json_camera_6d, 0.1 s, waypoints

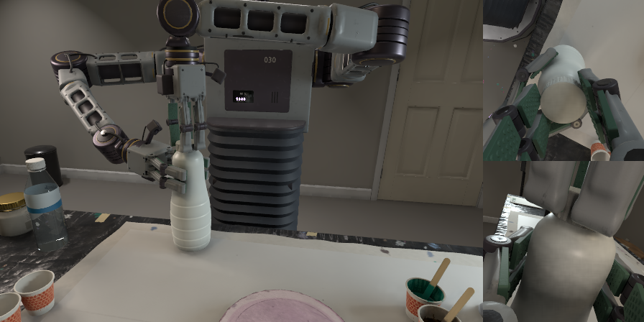R -106 27 646, 88 29 -38, -46 30 -83, 70. L -113 -45 626, -1 95 32, 57 27 -78, 43. Camera 415, 1 -95 -33
{"right": {"position": [-0.106, 0.027, 0.646], "rotation": [0.126, -0.909, -0.398, -0.464, 0.300, -0.833], "gripper": 0.070}, "left": {"position": [-0.113, -0.045, 0.626], "rotation": [0.821, -0.180, 0.541, 0.570, 0.270, -0.776], "gripper": 0.043}}

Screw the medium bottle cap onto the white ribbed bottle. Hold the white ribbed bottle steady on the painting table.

{"right": {"position": [-0.106, 0.027, 0.647], "rotation": [0.132, -0.911, -0.392, -0.460, 0.294, -0.838], "gripper": 0.056}, "left": {"position": [-0.113, -0.045, 0.627], "rotation": [0.829, -0.173, 0.532, 0.560, 0.272, -0.783], "gripper": 0.030}}
